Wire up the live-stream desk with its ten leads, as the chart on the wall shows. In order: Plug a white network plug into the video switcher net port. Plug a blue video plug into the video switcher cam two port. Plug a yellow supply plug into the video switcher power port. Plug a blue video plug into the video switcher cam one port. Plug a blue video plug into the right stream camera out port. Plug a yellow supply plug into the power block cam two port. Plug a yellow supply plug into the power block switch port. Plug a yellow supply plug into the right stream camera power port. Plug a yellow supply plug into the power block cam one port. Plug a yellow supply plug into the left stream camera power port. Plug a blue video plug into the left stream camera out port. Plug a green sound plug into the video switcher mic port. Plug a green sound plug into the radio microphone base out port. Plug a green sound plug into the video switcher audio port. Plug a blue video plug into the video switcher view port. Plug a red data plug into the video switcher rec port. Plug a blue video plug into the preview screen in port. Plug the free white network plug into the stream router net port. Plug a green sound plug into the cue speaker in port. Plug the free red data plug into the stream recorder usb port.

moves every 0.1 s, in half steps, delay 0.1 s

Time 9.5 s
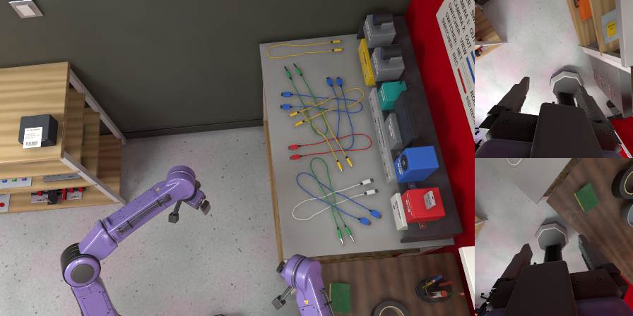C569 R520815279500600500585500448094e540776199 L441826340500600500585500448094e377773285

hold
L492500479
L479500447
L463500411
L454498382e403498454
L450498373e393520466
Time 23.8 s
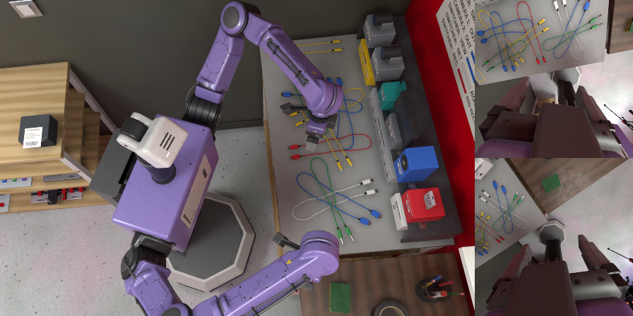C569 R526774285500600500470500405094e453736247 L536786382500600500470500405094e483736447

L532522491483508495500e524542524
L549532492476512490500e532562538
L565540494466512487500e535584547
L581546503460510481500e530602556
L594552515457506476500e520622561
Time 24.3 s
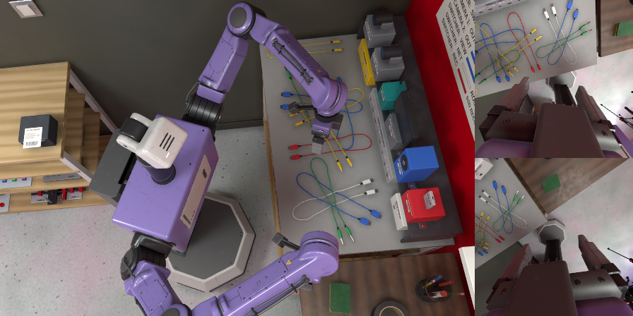C569 R526774285500600500470500405094e453736247 L544791380505599485463488408094e489748454

L606558536455500469500e506638565
L614562564458494461500e485648567
L619568601463484457500e460646565
L615574640473476452500
L601578677484468451500
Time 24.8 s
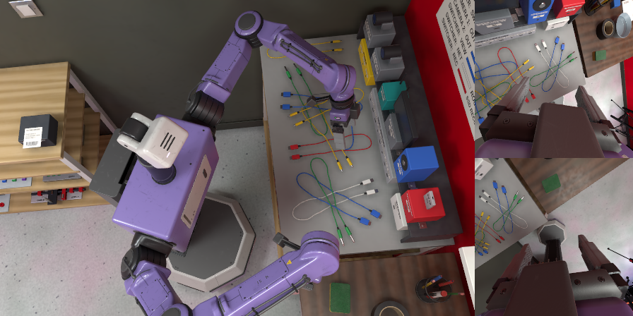C569 R526774285500600500470500405094e453736247 L566803390527587458460470413094e486776467

L579578706495464450500e397612545
L552576725508460454500e384596534
L526570735519460460500e381570525
L500556729526462466500e386550516
L483544705530466472500e398530509
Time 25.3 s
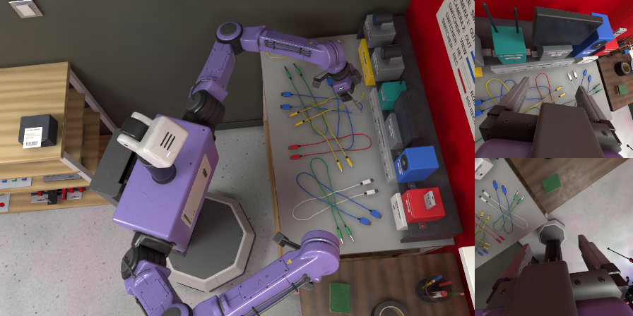C569 R526774285500600500470500405094e453736247 L580819432562572469474481405094e465795474

L475532670528472479500e415520504
L474520628523480486500e437512501
L481510580515488492500e460506500
L490504539
hold
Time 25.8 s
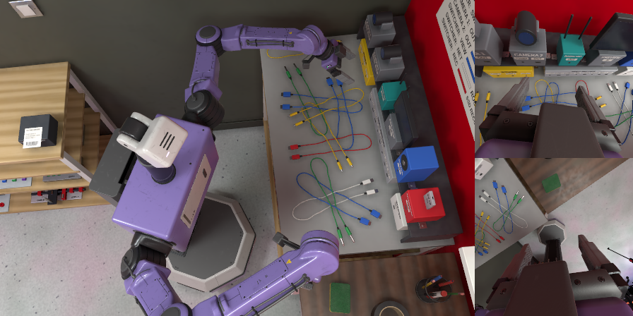C569 R526774285500600500470500405094e453736247 L576824462574567491488499401094e452798474

hold
hold
L500500500
L500500500503498499500
hold
hold
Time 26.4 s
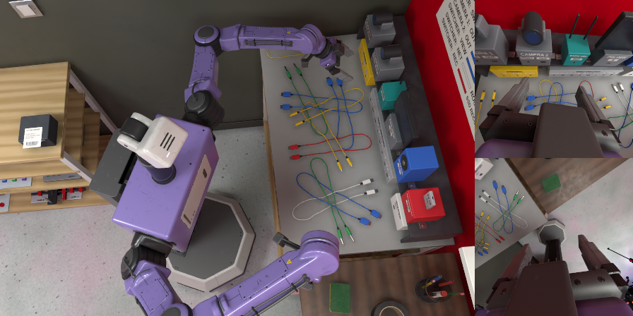C569 R526774285500600500470500405094e453736247 L576825463574567493490501401094e452798474

L500498500500500500500
hold
hold
hold
L501500484
L503500463
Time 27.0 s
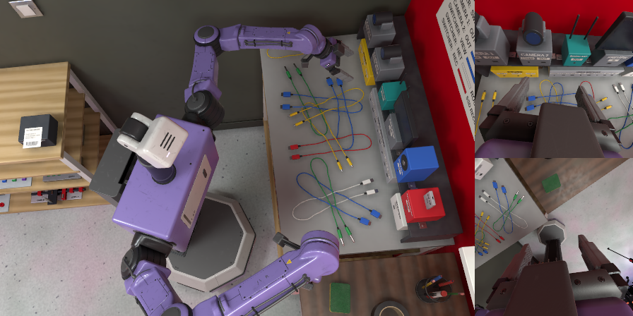C569 R526774285500600500470500405094e453736247 L576824463574567493490501401094e452798474

L505500426
L507500393
L510500365
L510500350
L510500344
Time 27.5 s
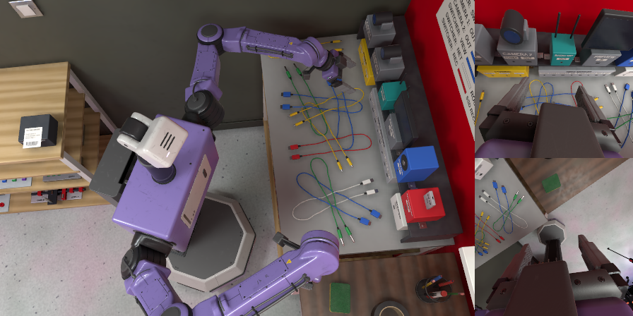C569 R526774285500600500470500405094e453736247 L577824445574567493490501401094e458795475

L510500344
L510498344498502499500
L511498342
L511498342
L511500342
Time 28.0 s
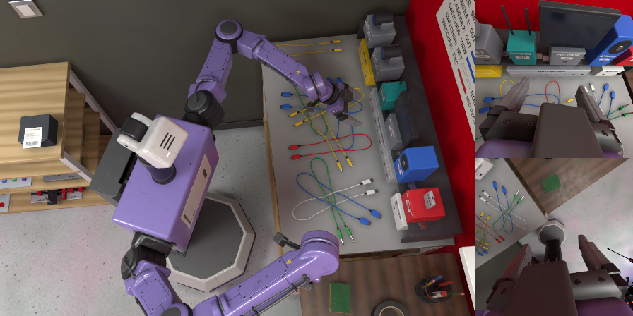C569 R526774285500600500470500405094e453736247 L579824416574567492489500401094e472789473

L509500341
L508500343
L508500349
L508498362
L506498389
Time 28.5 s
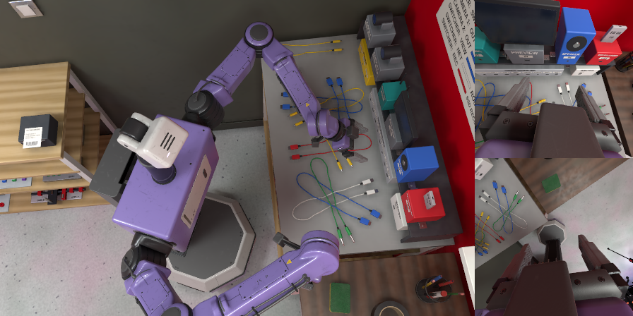C569 R526774285500600500470500405094e453736247 L581824384574567492489500401094e497779460

L505498420
L502498454
hold
hold
hold
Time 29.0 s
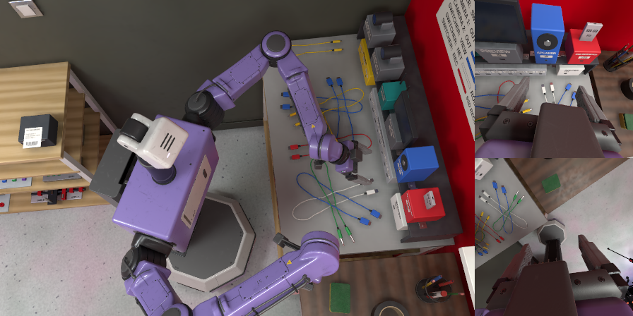C569 R526774285500600500470500405094e453736247 L582824368574567492489500401094e508774448

hold
hold
L494518500500496506460
L489540503500490513460
L485580508500480525460e523514474
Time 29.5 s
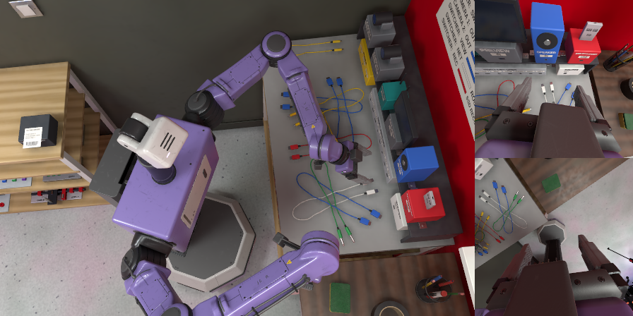C569 R526774285500600500470500405094e453736247 L581826368573568493491500400055e509774448

L486616512501472536473
L500642515500466546500
L515650518497464547500
L542640520496466545500e542538434
L559622519494470538500e538544432
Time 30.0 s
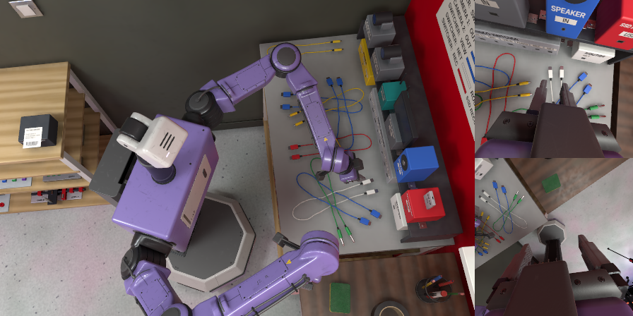C569 R526774285500600500470500405094e453736247 L581850370553585506511500401028e515777440

L562592516495476530500e533546437
L551564512494484519500e522532452
L532534506
L516514503
hold
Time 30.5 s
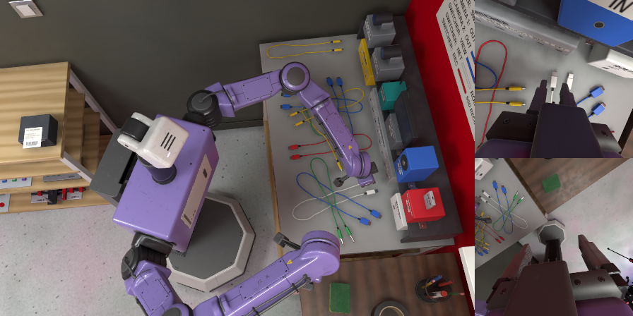C569 R526774285500600500470500405094e453736247 L591867373536593509525500403028e521785428

L499498502500500500500
L500498500
hold
hold
L500510500502498494500
L500522500504496489500
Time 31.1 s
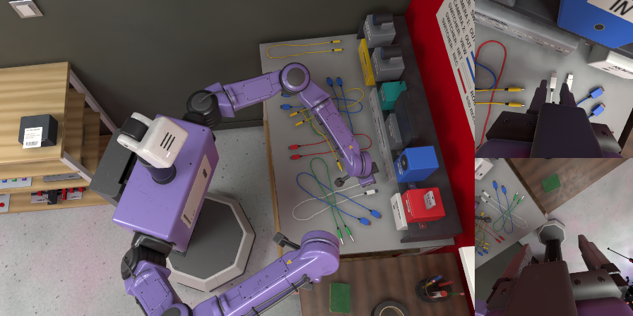C569 R526774285500600500470500405094e453736247 L592866373536593509525500403028e521785428

L500538500506494481500
L501548498507494477500
L501550498506496481500
L499546497
L500532500e503522490
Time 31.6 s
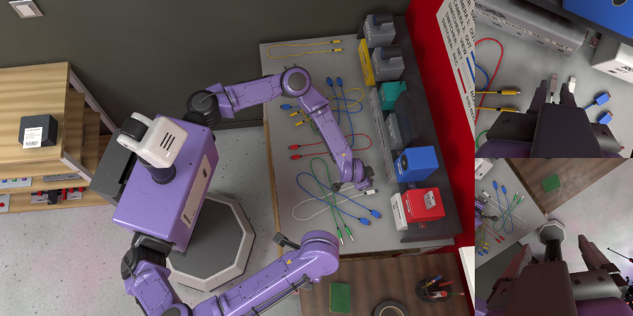C569 R526774285500600500470500405094e453736247 L592874373546588514528500404028e522787425

L500522500
hold
hold
hold
L500500500500500500472
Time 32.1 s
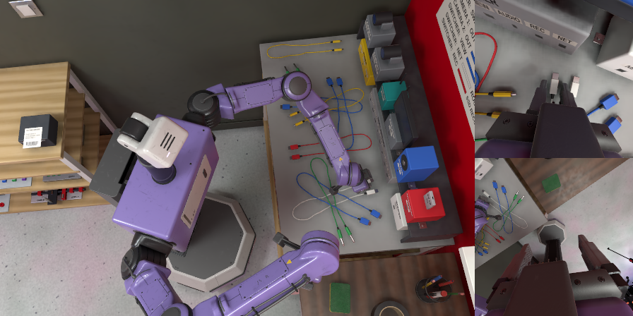C569 R526774285500600500470500405094e453736247 L592878373548587514528500404028e522790424

hold
L500500500
hold
hold
L498494499
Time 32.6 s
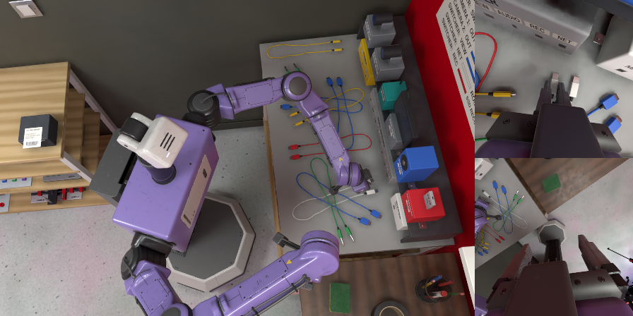C569 R526774285500600500470500405094e453736247 L592878373548587514528500404014e522790424

L500486500
L503470503501506498500
L508460509501512498500
L518462516501522496500
L531476522501528496500
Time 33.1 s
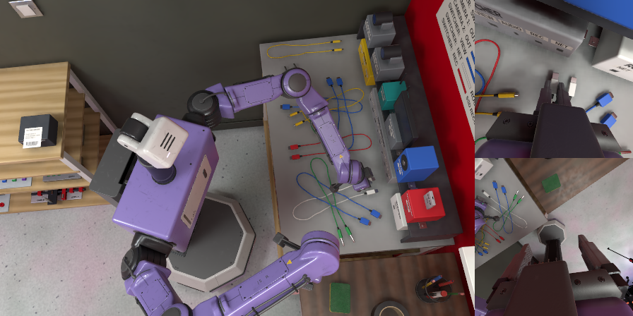C569 R526774285500600500470500405094e453736247 L592874373549586513524500403014e522788426

L541494522501528496500
L545508518499522497500
L537512510
L526508504
L515502500501502498500
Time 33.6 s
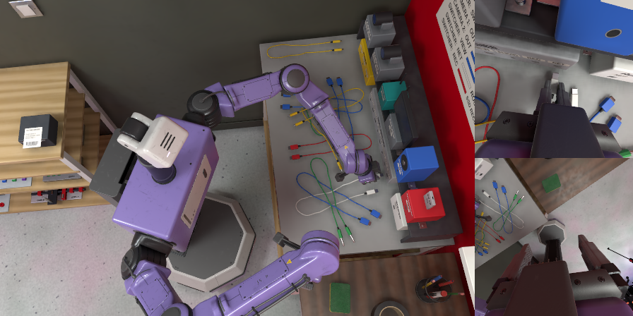C569 R526774285500600500470500405094e453736247 L601873377551586505509500400014e521788429

hold
L500500500
hold
hold
L502500501
L508500501
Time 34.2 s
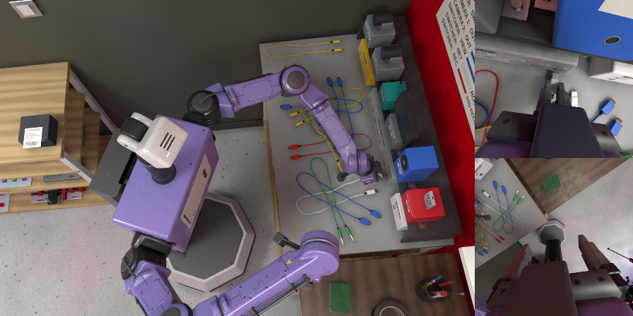C569 R526774285500600500470500405094e453736247 L601874377552585505509500400014e521788428

L512500502
L514500502
L514500502
L514500502
L515500500
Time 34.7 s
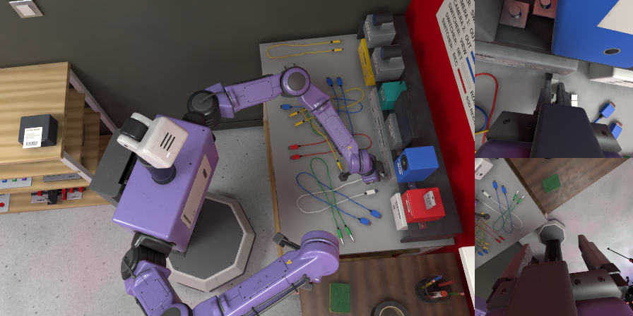C569 R526774285500600500470500405094e453736247 L604874377552585505509500400014e521788427

L516500501e502512492
L520500502
L522500503
L522500503
L527500502
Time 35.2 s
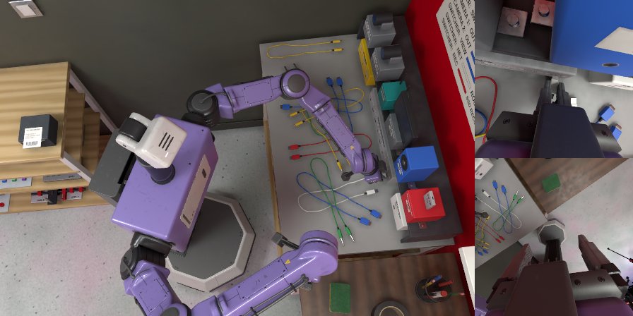C569 R525774285500600500470500405094e453736247 L605873377551586505509500400014e522790426

L530500503
L534502505
L534502505
L536502505499500496500
L506504500501500498500
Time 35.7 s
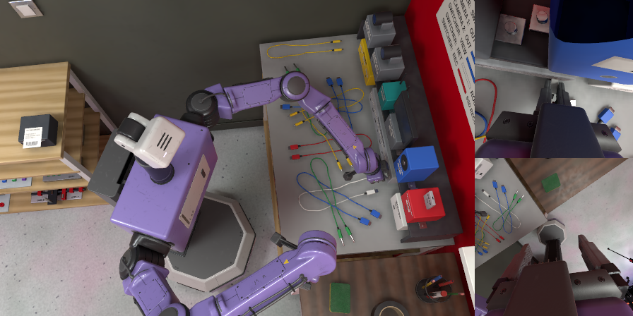C569 R524774285501600500470500405094e453736247 L606873377550587505509500400014e522791423

hold
hold
hold
hold
hold
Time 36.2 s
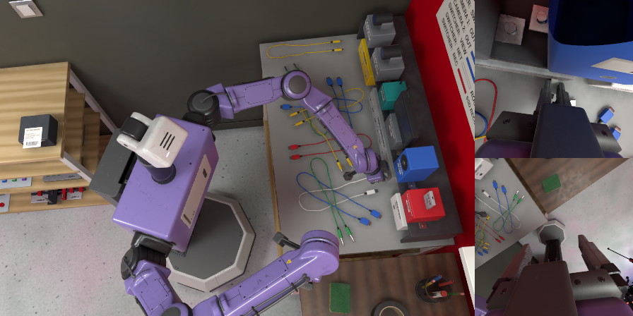C569 R525774285500600500470500405094e453736247 L606873377550587505509501400014e522790424

L503502499500500500500
hold
hold
hold
L503502499500500500511
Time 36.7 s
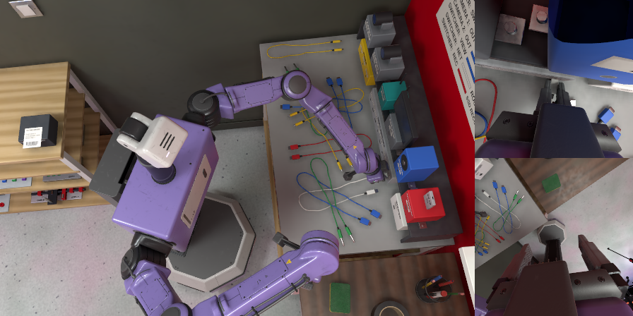C569 R526774285500600500470500405094e453736247 L606873377550587505509501400014e522789425

hold
hold
hold
L496498501
L494494500499500497500
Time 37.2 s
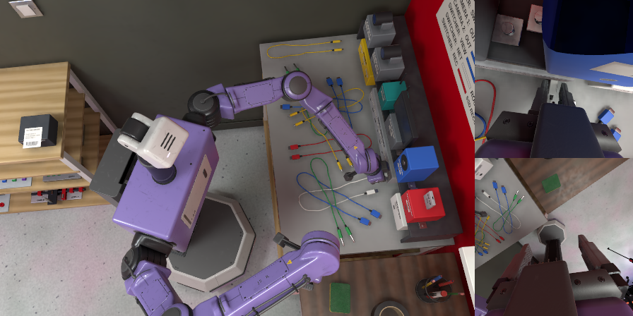C569 R526774285500600500470500405094e453736247 L607874377550587505509501400025e522790424

L485488500499500496500
L467478498
L443472501499498497508
L418464507500494500500
L401462521500486500500e467474571
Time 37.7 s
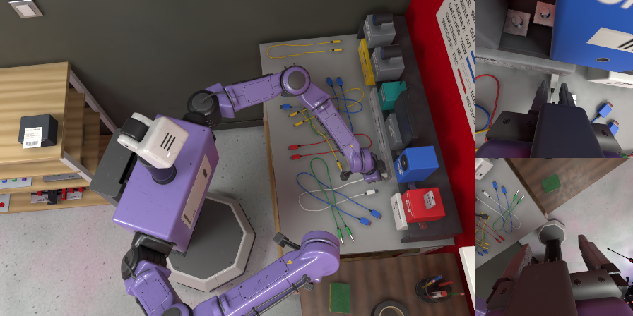C569 R526774285500600500470500405094e453736247 L601870377552586505509500400033e520785431

L389466540499478502500
L388474563499468504500
L402486590498456506500
L421494615498446506500
L444502637496436505500
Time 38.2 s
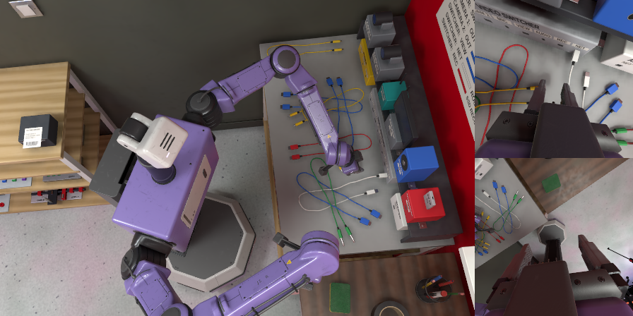C569 R526774285500600500470500405094e453736247 L581865386549586512525499403033e513782444

L458504650496432507500
L469504656496430507500e440512563
L470504658496430507500
L471502657494428504500
L471502657494428504500
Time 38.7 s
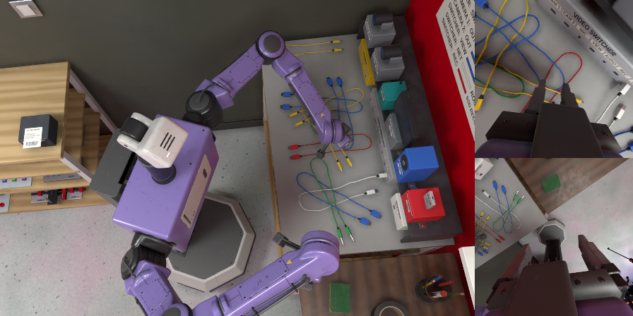C569 R526774285500600500470500405094e453736247 L572865419535589530569498427033e499784459

L472502655494428504500
L472502655494430504500
L470502652495430503500
L475500650493432502500
L490502644493434502500
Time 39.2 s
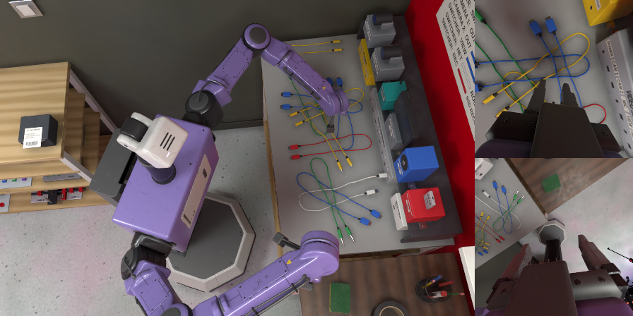C569 R526774285500600500470500405094e453736247 L567865447517591538594498465033e490785465

L511502636493440502500
L539506620496448501500
L556508600496458499500
L559510571498470499500
L546508546499480497500
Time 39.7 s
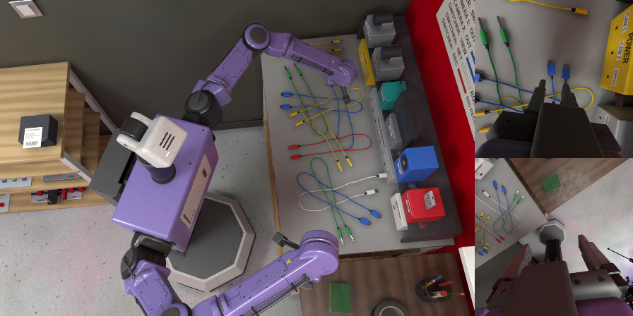C569 R526774285500600500470500405094e453736247 L571867476498593537600498509033e496784462

L529506522501490498500
hold
hold
hold
hold
